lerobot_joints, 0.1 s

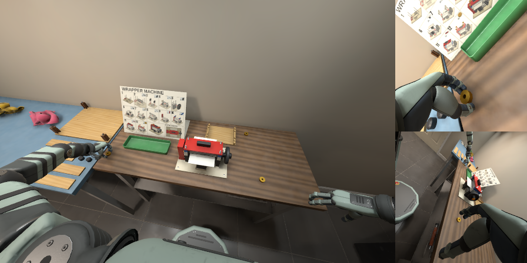R joints 117 105 81 117 84 -30 -136, 299 -392 189, 0 0 -100, 42 91 0, 79, tips 13 -7 104, 20 85 106, 5 85 105, -9 34 55. L joints 84 81 59 65 17 -14 -86, 445 614 14, -1 0 -100, -100 -10 1, 30, tips 13 -18 104, 20 -60 105, 5 -60 105, -8 -34 55. Torso joints 815. Base. Camera 129 15 686, 65 12 -75, 18 -98 0
{"right_j1.pos": 116.6, "right_j2.pos": 105.3, "right_j3.pos": 81.2, "right_j4.pos": 116.5, "right_j5.pos": 83.9, "right_j6.pos": -30.2, "right_j7.pos": -136.4, "right_grip.pos": 98, "right_thumb_x.pos": 13.0, "right_thumb_y.pos": -6.7, "right_thumb_z.pos": 104.2, "right_index_x.pos": 20.2, "right_index_y.pos": 85.0, "right_index_z.pos": 105.6, "right_middle_x.pos": 5.1, "right_middle_y.pos": 85.2, "right_middle_z.pos": 105.2, "right_ring_x.pos": -8.5, "right_ring_y.pos": 33.9, "right_ring_z.pos": 55.1, "left_j1.pos": 83.6, "left_j2.pos": 80.5, "left_j3.pos": 58.5, "left_j4.pos": 64.5, "left_j5.pos": 16.8, "left_j6.pos": -14.5, "left_j7.pos": -85.8, "left_grip.pos": 37, "left_thumb_x.pos": 12.9, "left_thumb_y.pos": -17.6, "left_thumb_z.pos": 104.3, "left_index_x.pos": 19.6, "left_index_y.pos": -60.2, "left_index_z.pos": 105.3, "left_middle_x.pos": 5.3, "left_middle_y.pos": -59.9, "left_middle_z.pos": 105.1, "left_ring_x.pos": -8.2, "left_ring_y.pos": -34.1, "left_ring_z.pos": 55.1, "t1.pos": 815.3, "forward.pos": 0.0, "left.pos": 0.0, "turn_left.pos": 0.0}

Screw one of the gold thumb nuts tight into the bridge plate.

{"right_j1.pos": 116.6, "right_j2.pos": 105.3, "right_j3.pos": 81.2, "right_j4.pos": 116.5, "right_j5.pos": 83.9, "right_j6.pos": -30.2, "right_j7.pos": -136.4, "right_grip.pos": 98, "right_thumb_x.pos": 13.0, "right_thumb_y.pos": -7.1, "right_thumb_z.pos": 104.4, "right_index_x.pos": 20.4, "right_index_y.pos": 84.3, "right_index_z.pos": 105.3, "right_middle_x.pos": 5.2, "right_middle_y.pos": 85.4, "right_middle_z.pos": 105.2, "right_ring_x.pos": -8.5, "right_ring_y.pos": 34.0, "right_ring_z.pos": 55.0, "left_j1.pos": 83.7, "left_j2.pos": 80.6, "left_j3.pos": 58.5, "left_j4.pos": 64.5, "left_j5.pos": 16.8, "left_j6.pos": -14.5, "left_j7.pos": -85.8, "left_grip.pos": 28, "left_thumb_x.pos": 12.9, "left_thumb_y.pos": -21.2, "left_thumb_z.pos": 104.3, "left_index_x.pos": 19.6, "left_index_y.pos": -55.2, "left_index_z.pos": 105.3, "left_middle_x.pos": 5.3, "left_middle_y.pos": -54.9, "left_middle_z.pos": 105.1, "left_ring_x.pos": -8.2, "left_ring_y.pos": -34.1, "left_ring_z.pos": 54.5, "t1.pos": 815.3, "forward.pos": 0.1, "left.pos": -0.2, "turn_left.pos": 0.0}
